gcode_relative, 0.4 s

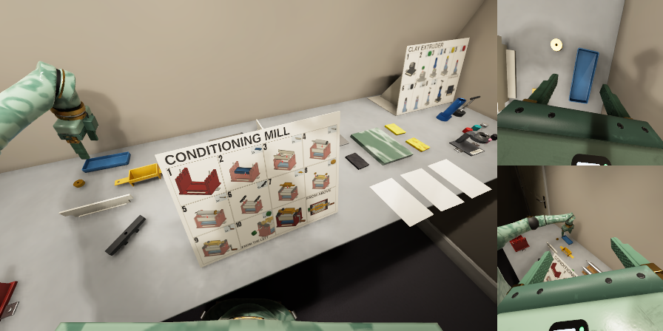R 396 -63 523, 45 85 -29, 87 -34 35, 110. L 582 532 105, -5 27 -96, 97 25 2, 80. Base. Head 0 50. Camera 178 0 486, 64 0 -77, 0 -100 0

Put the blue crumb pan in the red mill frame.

T2 G91 G1 X-0.6 Y5.1 Z-21.1 A0.2 B0.3 C1.3 S80.0
